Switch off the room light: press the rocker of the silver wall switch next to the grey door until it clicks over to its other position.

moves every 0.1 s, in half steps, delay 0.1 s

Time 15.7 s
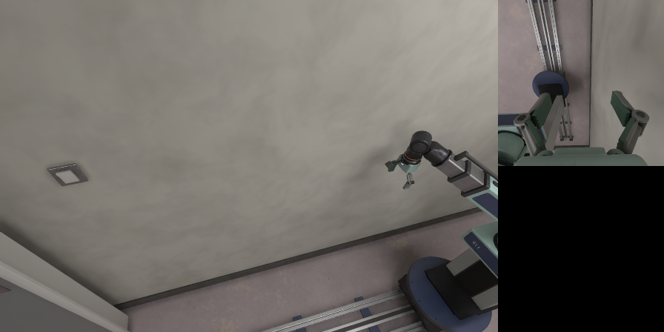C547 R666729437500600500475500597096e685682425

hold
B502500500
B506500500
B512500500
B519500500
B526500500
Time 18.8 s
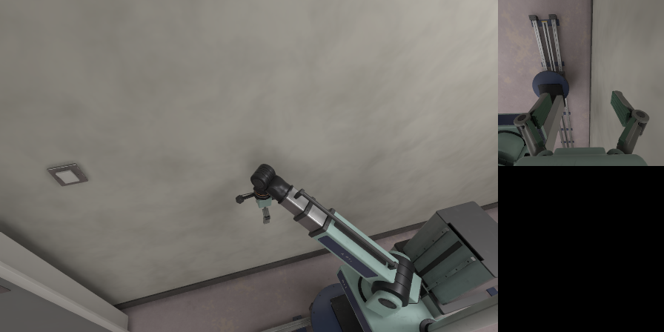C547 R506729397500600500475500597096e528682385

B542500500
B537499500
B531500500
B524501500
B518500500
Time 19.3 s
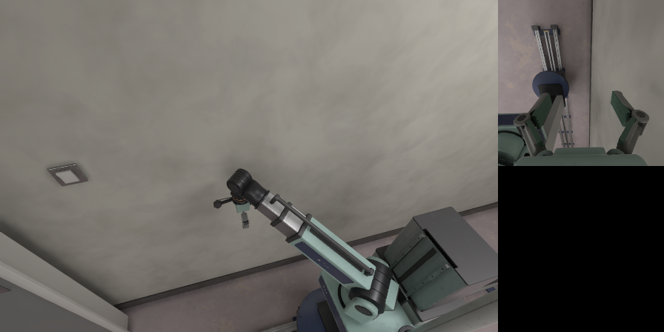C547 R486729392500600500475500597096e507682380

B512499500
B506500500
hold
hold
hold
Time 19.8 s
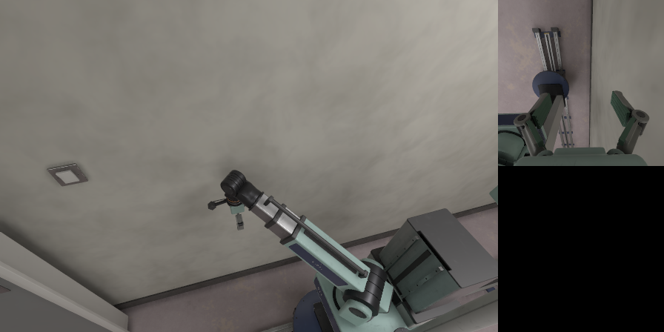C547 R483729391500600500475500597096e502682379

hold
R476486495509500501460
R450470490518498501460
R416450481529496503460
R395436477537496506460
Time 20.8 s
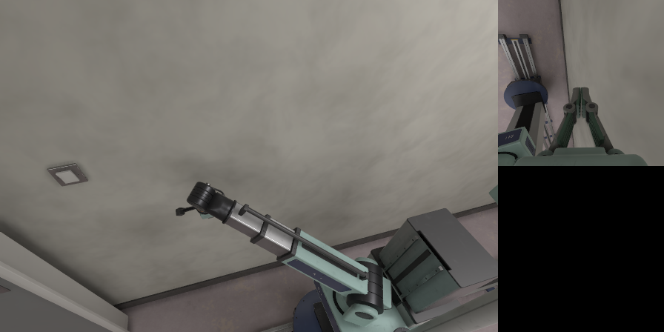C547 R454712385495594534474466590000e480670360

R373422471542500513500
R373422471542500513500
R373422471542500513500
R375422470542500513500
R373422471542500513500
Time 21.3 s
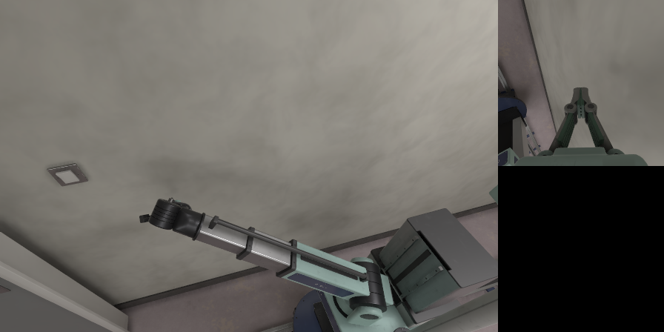C547 R429696380489579560478439576000e459662344

R375422470543500515500
R375422470543500515500
R375420470543500515500
R375420470543500515500
R373420471543498515500
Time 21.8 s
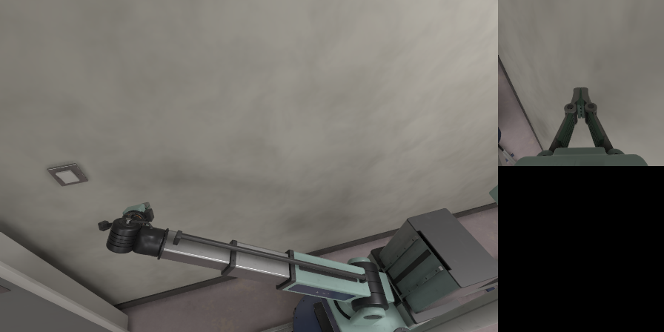C547 R403680374483557580484418555000e438658328

R372422469543498515500
R375420470543498515500
R375422470543498515500
R375422470542498513500
R375422470542498513500
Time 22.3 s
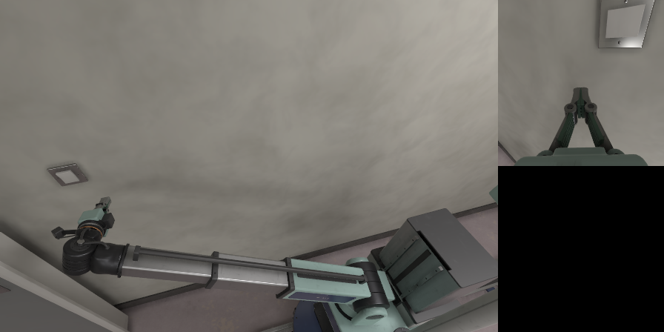C547 R378664369478529593492404528000e415657317

R384426472540496512500
R398436480535496511500
R420450486527496508500
R441462488520498507500
R464478491
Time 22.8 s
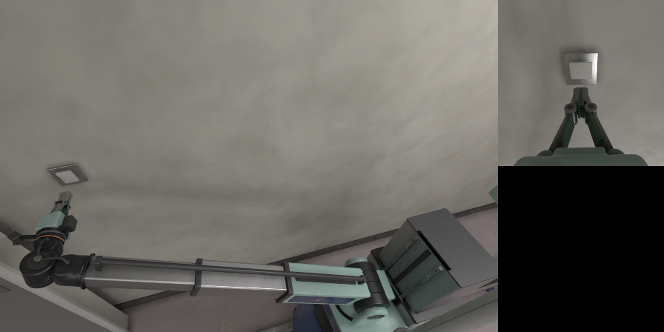C547 R356651364475504597499400504000e395657310

R482490494507500501500
hold
hold
hold
R493498535
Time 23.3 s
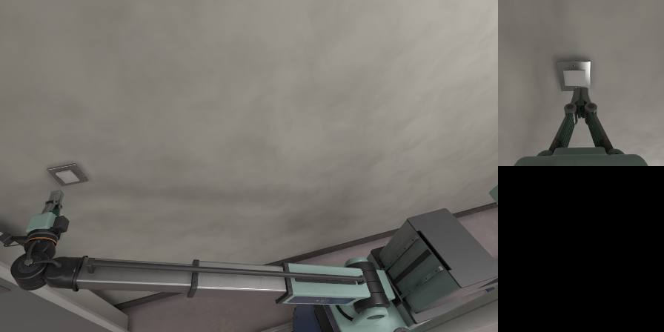C547 R353649363475500597500400500000e391657309

R487496568
R482496586
R483498579
R487498557
R491500545
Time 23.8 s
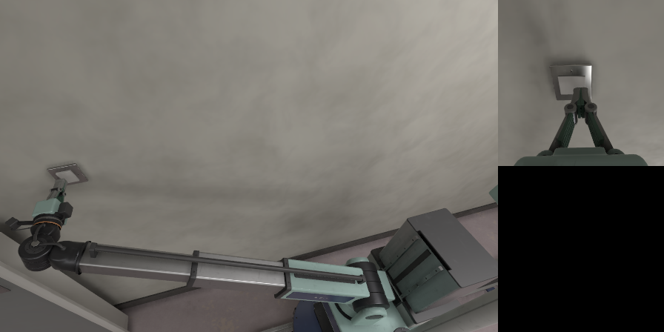C547 R351648375475500597500400500000e388657319

R491500536
R492500527
R492500523
R495500519
hold
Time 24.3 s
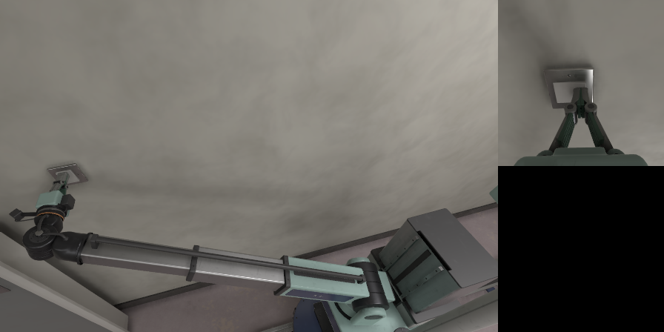C547 R349648381475500597500400500000e387657325

hold
R504502488
R510502461500500500540
R519502427500500500540
R527498400500500500540
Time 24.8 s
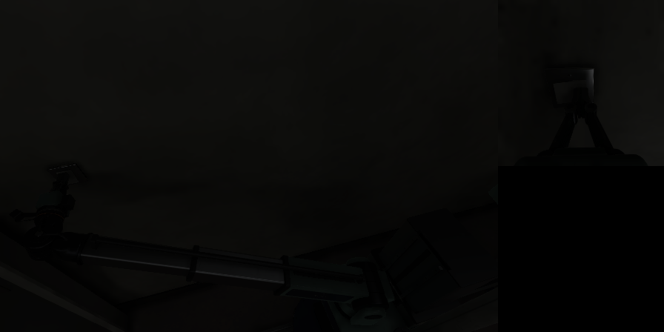C547 R350648380475500597500400500000e387657325

R529498393500500500540
R527500400500500500540
R522500417500500500540
R518500438500500500537
R511500463
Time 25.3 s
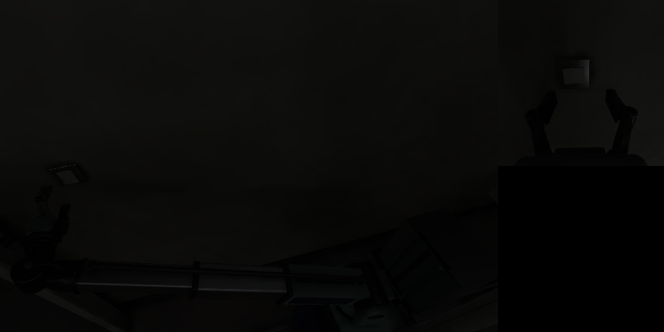C547 R355648360475500597500400500093e392657307

hold
hold
hold
hold
hold
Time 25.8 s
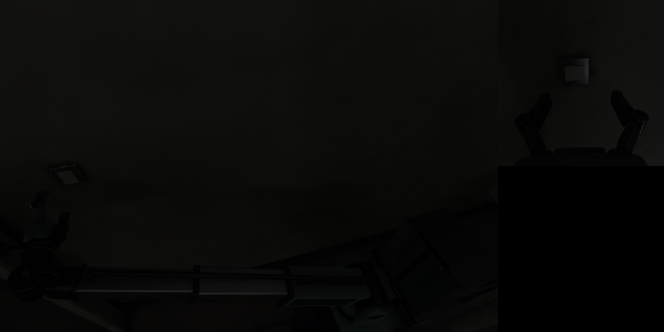C547 R356648357475500597500400500095e393657303

hold
hold
hold
hold
hold
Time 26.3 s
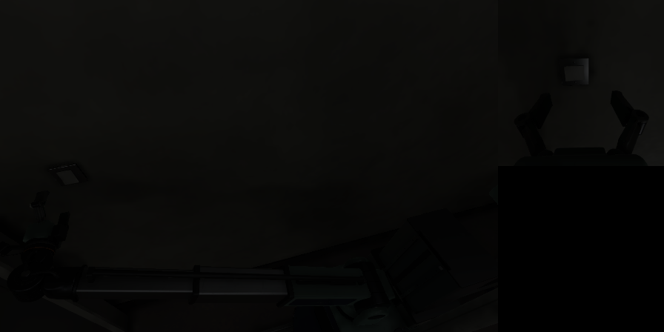C547 R356648357475500597500400500095e393657303

hold
hold
hold
hold
hold
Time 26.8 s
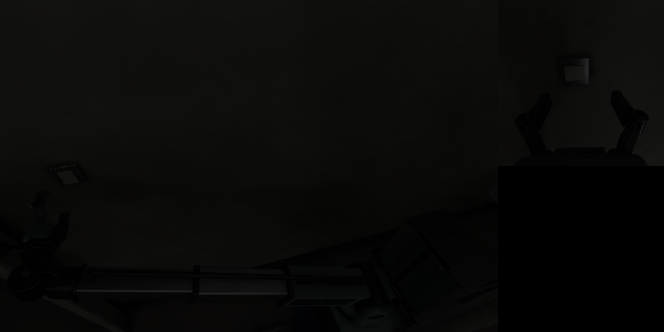C547 R356648357475500597500400500095e393657303

hold
hold
hold
hold
hold
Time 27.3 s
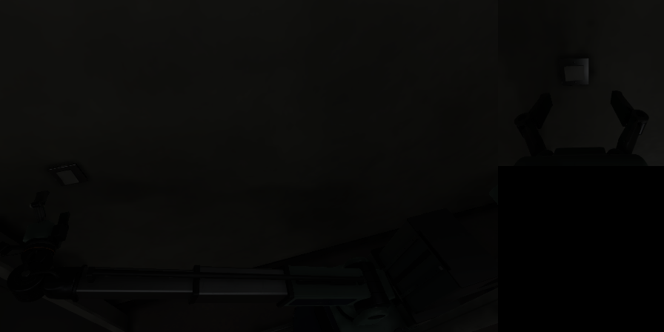C547 R356648357475500597500400500095e393657303

done
